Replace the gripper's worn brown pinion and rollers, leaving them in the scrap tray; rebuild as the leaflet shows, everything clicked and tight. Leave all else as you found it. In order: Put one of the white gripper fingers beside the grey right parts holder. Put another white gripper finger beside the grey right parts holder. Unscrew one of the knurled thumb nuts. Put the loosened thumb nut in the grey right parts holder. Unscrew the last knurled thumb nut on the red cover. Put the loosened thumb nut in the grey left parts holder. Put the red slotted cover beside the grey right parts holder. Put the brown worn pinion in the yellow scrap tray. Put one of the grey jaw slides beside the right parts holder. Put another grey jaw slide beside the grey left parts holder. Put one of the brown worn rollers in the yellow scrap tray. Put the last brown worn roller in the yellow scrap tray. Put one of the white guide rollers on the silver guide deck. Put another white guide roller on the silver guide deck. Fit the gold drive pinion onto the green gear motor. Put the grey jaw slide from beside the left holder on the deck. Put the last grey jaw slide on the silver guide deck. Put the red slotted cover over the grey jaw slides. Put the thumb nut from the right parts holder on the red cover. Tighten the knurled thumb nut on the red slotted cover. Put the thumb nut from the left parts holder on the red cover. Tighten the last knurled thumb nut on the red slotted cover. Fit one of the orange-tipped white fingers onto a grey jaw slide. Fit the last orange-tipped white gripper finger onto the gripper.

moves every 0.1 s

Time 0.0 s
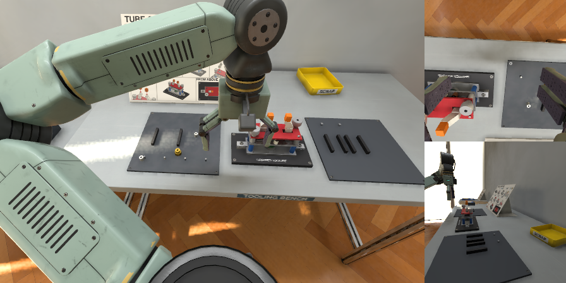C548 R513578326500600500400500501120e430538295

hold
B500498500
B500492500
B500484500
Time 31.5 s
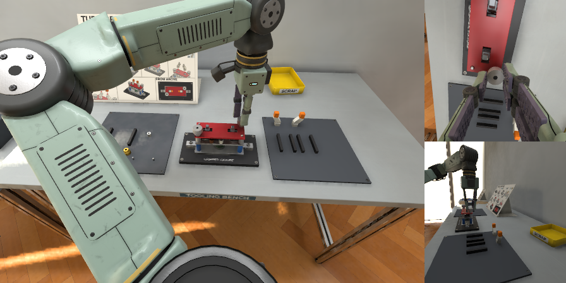C548 R520582355500600500489500599024e444532307

R500500499500507500510
R500500499500515500509
R500500500500533500500
R500500500500551501500
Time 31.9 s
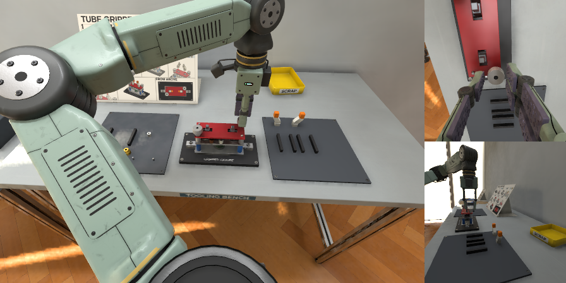C548 R520582355500600500523500597033e444534308

R500500500500560501500e499526514
R500500500500562500500
R499501501499563500500e500518509
R499500501500562500500e501506504
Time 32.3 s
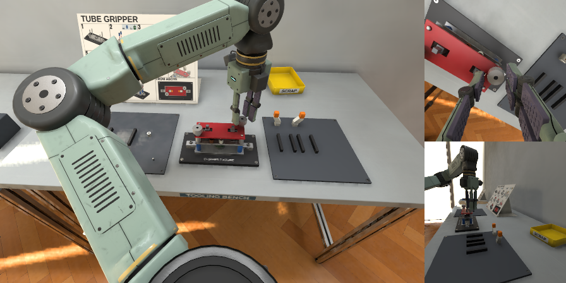C548 R520582355500600500590500543033e443543313

R500500500500562500500e501500501
R500500500500562500500e500502501
R500500500500563500500e501497499
R501500501500562500500e501500501
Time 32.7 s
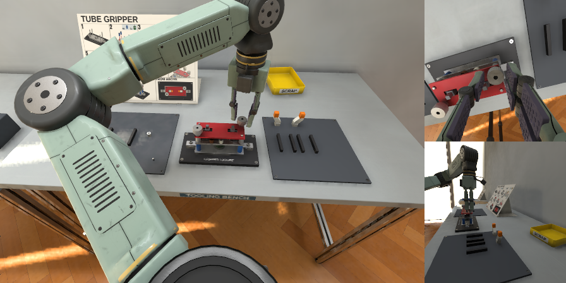C548 R520582355500600500590500457033e443544313

R501500500500562500500e500499500
R501500500500563500500e500504502
R500500500500561500500e499500499
R500500500500562500500e500502501
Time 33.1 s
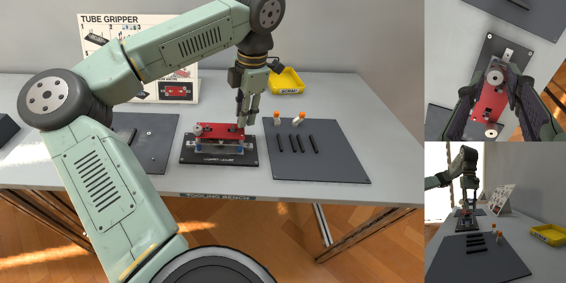C548 R520582355500600500522500402033e444544314

R500500500500561500500e499497498
R501501500500562500500e500502501
R500500500500563500500e500499499
R500500500500561500500e501499500
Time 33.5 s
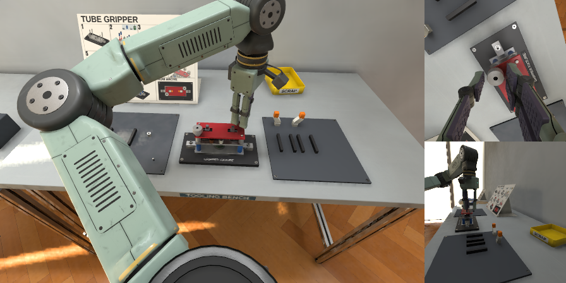C548 R520582355500600500447500415033e444544314

R500500500500563500500e500497499
R501500500500562500500e500501501
R500500500500563500500e500500500
R500500499500563500500e500503501
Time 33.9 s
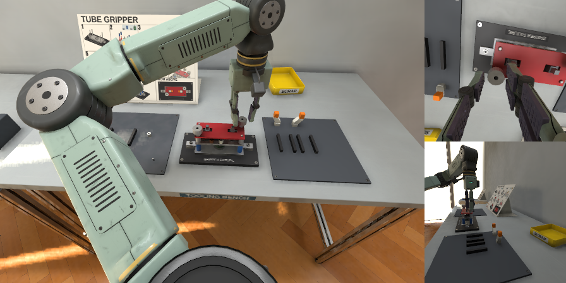C548 R520582355500600500400500501033e443544313

R500500499500562500500e500500500
R500500500500558500500
R499501500500537501500
R500501500
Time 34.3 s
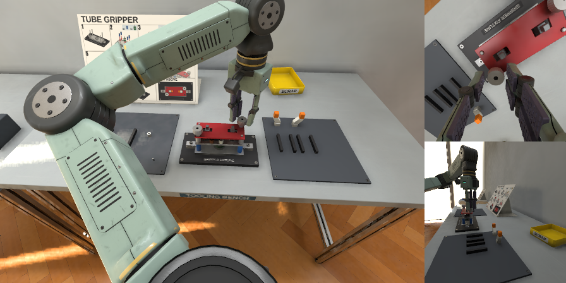C548 R520582355500600500422500562033e443547315

R500500500500502500500
hold
hold
R500500500500494500486
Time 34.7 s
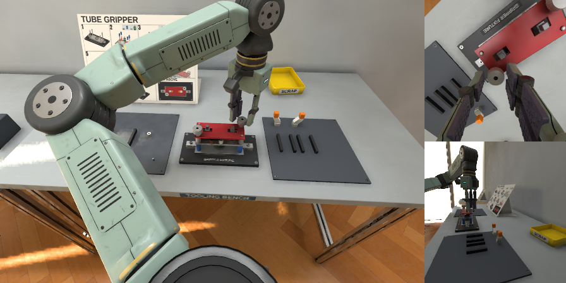C548 R520582355500600500421500562033e443547315

R500500500500485500500
R500500500500467500500
R500500500500450500500e500479490
R500500500500440500500
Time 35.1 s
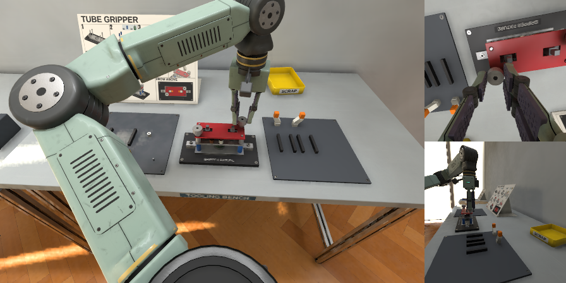C548 R520582355500600500401500513025e443542312

R500500500500438500500
R500500500500437500493e501488494
R500500500500439500504e501495498
R500500500500439500500e501499500
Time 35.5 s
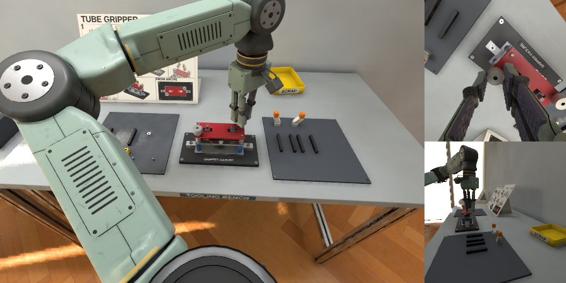C548 R520582355500600500429500430024e444536309

R500500500500439500500e500501501
R500500500500438500500e500499499
R500500500500437500500e500500500
R500499500500437500500e500498499
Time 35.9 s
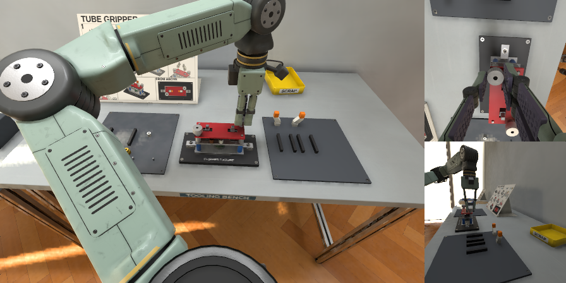C548 R520582355500600500510500401024e444536309

R499499500500438500500e499501500
R499499500500438500500e499500499
R499499500500438500500e499499499
R500499499500437500500e499501500
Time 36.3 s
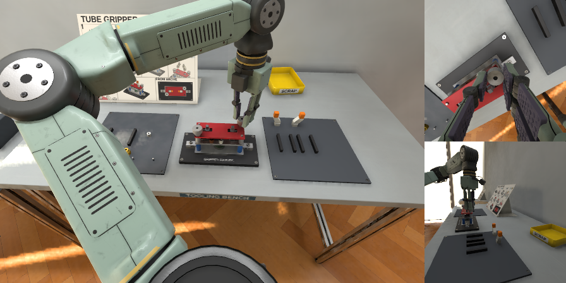C548 R520582355500600500584500446024e444536309

R500499499500438500500e499501500
R500499499500438500500e500501500
R500499499500439500500e499501500
R500499499500439500500e500498499
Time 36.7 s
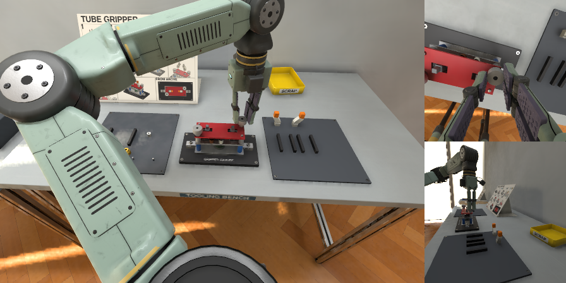C548 R520582355500600500595500532024e444536309

R500499499500438500500e500500500
R500499499500437500500e500499499
R500499499500439500500e500500500
R500499499500438500500
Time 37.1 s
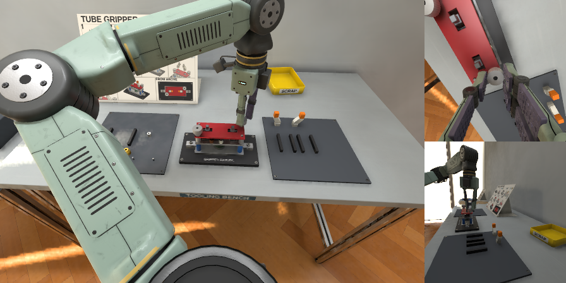C548 R520582355500600500534500594024e443536309

R500499499500442500500e504483492
R500499499500462500500
R500499499500485501500
hold
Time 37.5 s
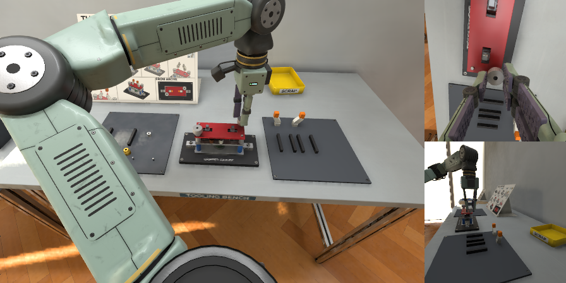C548 R520582355500600500490500599024e444531306

R500499499500500500500
R500499499500501500510
R500499499500506500509
R500500500500514500500
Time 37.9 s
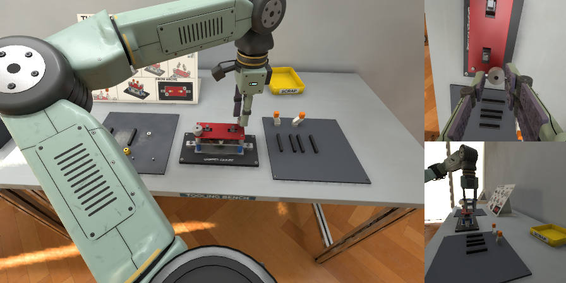C548 R520581355500600500493500600030e444531307

R500501500500533500500
R500500500500551500500
R500500500500560500500e498527514
R500500501500562500500
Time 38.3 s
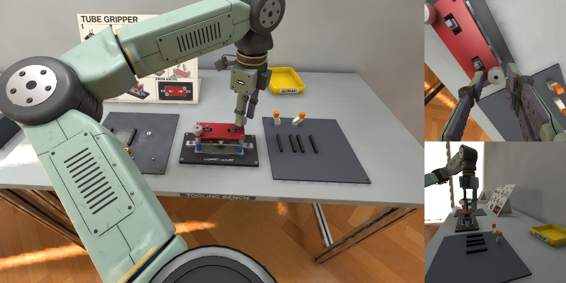C548 R520581355500600500563500578033e443538310

R500501501499563500500
R499500500500562501500e501508505
R500500500500561500500e501503502
R500500500500563500500e500498499
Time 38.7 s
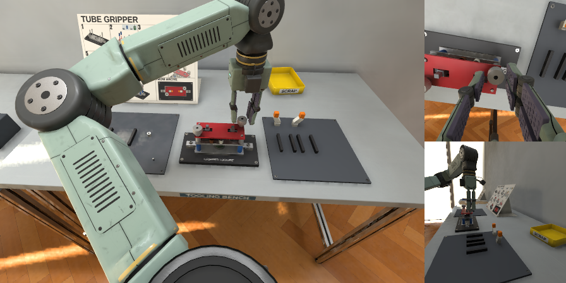C548 R520582355500600500599500511033e443544313

R500501501500562500500e500498499
R500500501500562500500e500497499
R500500500500562500500e500501501
R501500500500562500500e500502501
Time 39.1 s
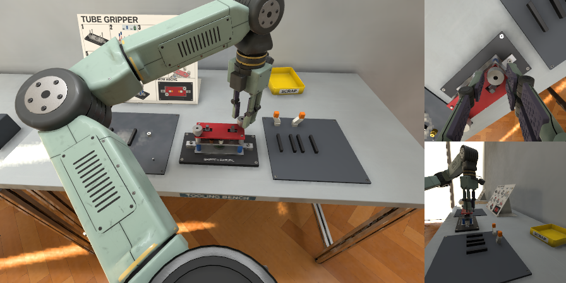C548 R520582355500600500571500429033e443544313

R501500500500563500500e500502501
R500500500500562500500e501501501
R500500500500562500500e500496498
R500500500500563500500e500501500
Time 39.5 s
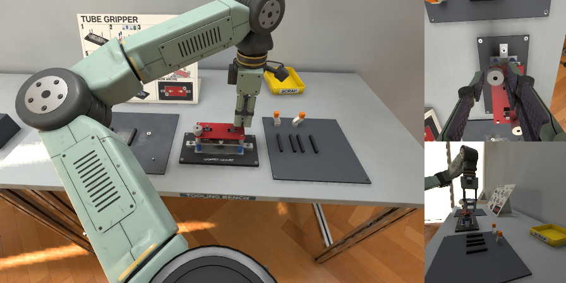C548 R520582355500600500477500403033e443544313

R500500500500563500500e500500500
R501500500500561500500e500502501
R500500500500561500500e501496499
R500500499500562500500e500502501
